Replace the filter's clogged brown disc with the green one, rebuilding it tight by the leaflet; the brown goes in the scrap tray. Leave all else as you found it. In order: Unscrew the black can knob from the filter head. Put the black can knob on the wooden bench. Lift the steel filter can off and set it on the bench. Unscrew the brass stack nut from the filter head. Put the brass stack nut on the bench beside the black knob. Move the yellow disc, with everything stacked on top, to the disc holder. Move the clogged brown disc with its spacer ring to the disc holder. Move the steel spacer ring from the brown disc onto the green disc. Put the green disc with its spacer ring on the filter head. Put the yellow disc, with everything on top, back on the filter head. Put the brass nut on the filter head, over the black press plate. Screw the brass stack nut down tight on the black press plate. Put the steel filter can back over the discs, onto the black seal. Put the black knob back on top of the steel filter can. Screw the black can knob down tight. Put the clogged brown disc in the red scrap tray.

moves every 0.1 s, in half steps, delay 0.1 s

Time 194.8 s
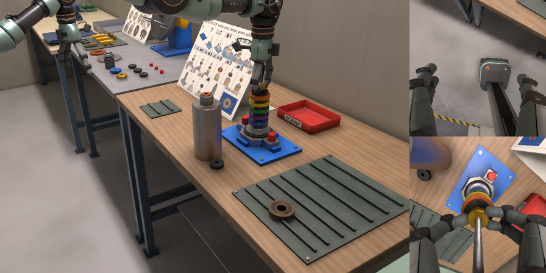C529 R536597490500600500548500588022t500479629i512518630m488518630e476523439 L388595549500600500576500435126t500575645i512426647m488426647e339563492

R496496498500614500500i500491496m500492496
R496496498500612500500t500511495
R496496498500614500500t500510495
R496496498500614500500
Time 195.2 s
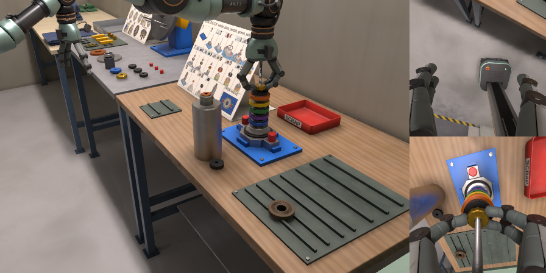C529 R536597490500600500597501524022t500479629i512518630m488518630e476523439 L388595549500600500576500435126t500575645i512426647m488426647e339563492

R496496498500612500500
R496496498499612498500
R496496498499612498500
R496496498500612500500
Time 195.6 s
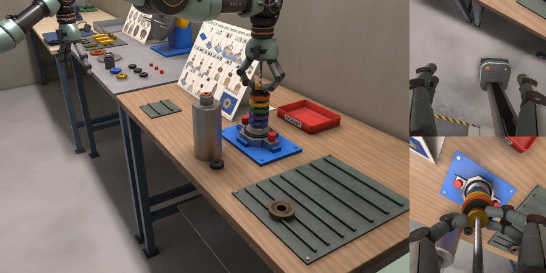C529 R535597490500600500583500445022t500479629i512518630m488518630e476523439 L388595549500600500576500435126t500575645i512426647m488426647e339563492

R496496498500612500500
R498496497500612500500
R498496497500614500500
R498496497500614500500
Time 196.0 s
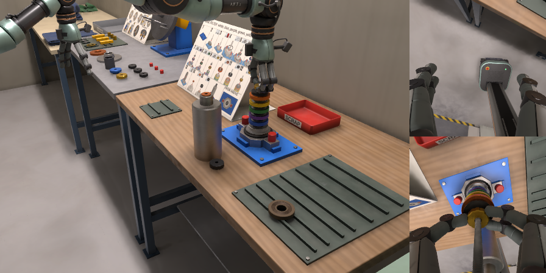C529 R536597490499600500516500401022t500479629i512518630m488518630e476523439 L388595549500600500576500435126t500575645i512426647m488426647e339563492

R498496497499612498500
R498496497499606498500
R496496498500566500500
R496496498500528500500
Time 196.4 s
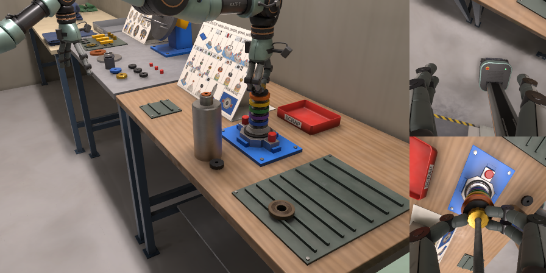C529 R536597490500600500443500418022t500479629i512518630m488518630e476523439 L388595549500600500576500435126t500575645i512426647m488426647e339563492

hold
hold
R498496497500498500500t500508496i500493497m500494497
R498496497500496500500t500503499i500497499m500498499
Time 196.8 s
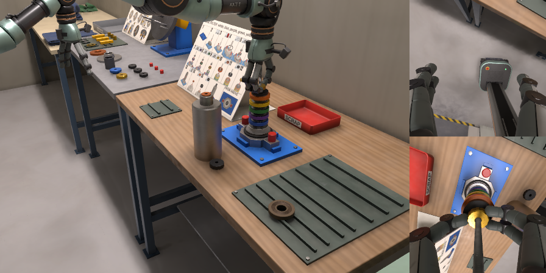C529 R536597490500600500439500421022t500479629i512518630m488518630e476523439 L388595549500600500576500435126t500575645i512426647m488426647e339563492

R498496497500486500500t500499500i500501500m500501500
R496496498500470500500t500498500i500502500m500502500
R495498496500438500500t500496500i500503500m500503500
R495498496500410500500t500495500i500503499m500504499
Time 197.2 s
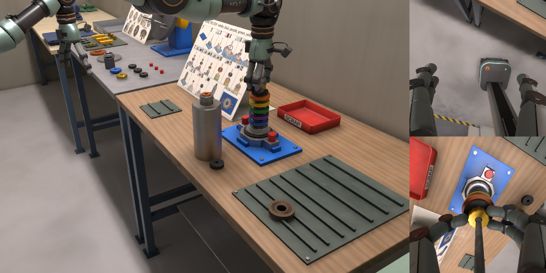C529 R536597490500600500453500412027t500477629i512521631m488520631e476523439 L388595549500600500576500435126t500575645i512426647m488426647e339563492

R497498495500394500500i500504500m500505500
R496498498500392500500t500498500m500504500
R495498496500392500500m500502500
R495496496500390500500
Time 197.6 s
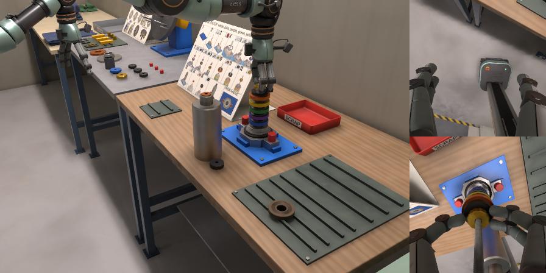C529 R536597490500600500527500404035t500473629i512525631m488525631e476523439 L388595549500600500576500435126t500575645i512426647m488426647e339563492

R495496496500392500500t500501500
R495496496500394500500
R495498496500392500500
R497498495500390500500
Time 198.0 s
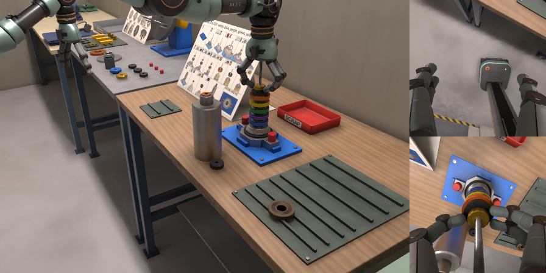C529 R535597490500600500588500452035t500474629i512525631m488525630e476524439 L388595549500600500576500435126t500575645i512426647m488426647e339563492

R498496497500392500500
R498496497500392500500
R496496498500392500500
R495496496500392500500
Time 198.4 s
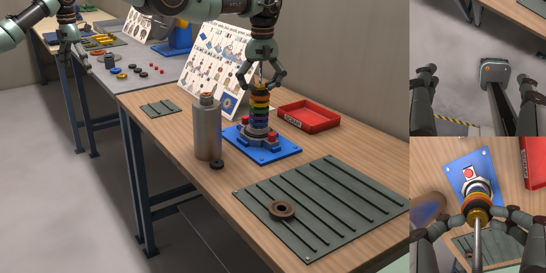C529 R536597490500600500596500529035t500474629i512525631m488525630e476524439 L388595549500600500576500435126t500575645i512426647m488426647e339563492

R495496496500392500500
R497498495500390500500
R498496497500390500500
R498496497500390500500
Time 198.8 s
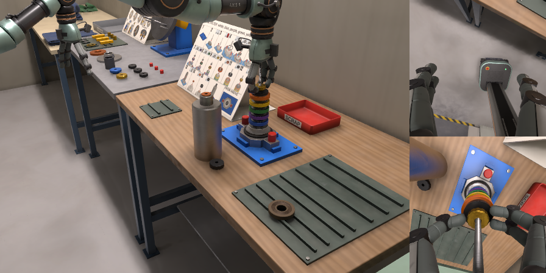C529 R536597490500600500546500589035t500474629i512525631m488525630e476524439 L388595549500600500576500435126t500575645i512426647m488426647e339563492

R498496497500392500500
R496498498500398500500
R496496498500434500500
hold
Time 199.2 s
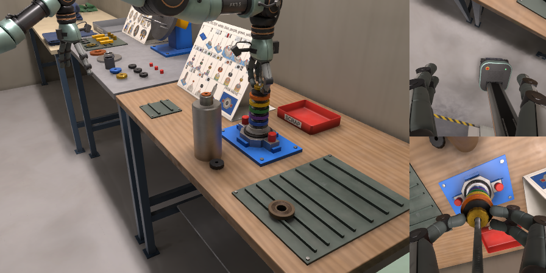C529 R536597490500600500474500597035t500474629i512525631m488525630e476524439 L388595549500600500576500435126t500575645i512426647m488426647e339563492

R497496495500496500500
hold
hold
R496498498500502500500t500504500i500496500m500496500
